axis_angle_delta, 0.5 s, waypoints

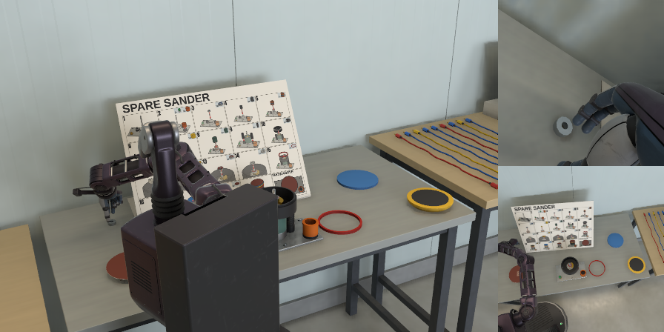R 663 -201 57, 0 0 -100, 76 -65 0, 40, tips 13 13 104, 20 65 106, 5 66 106, -8 34 56, -17 33 50. Base. Camera -815 605 952, 65 -63 -42, -71 -71 -4

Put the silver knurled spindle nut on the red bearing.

position: 3.1 -2.1 -3.6; thumb: 0.0 0.0 0.0; index: 0.0 0.0 0.0; middle: 0.0 -0.1 0.0; ring: 0.0 0.0 0.0; little: 0.0 0.0 0.0
base: 0.0 0.0 0.0
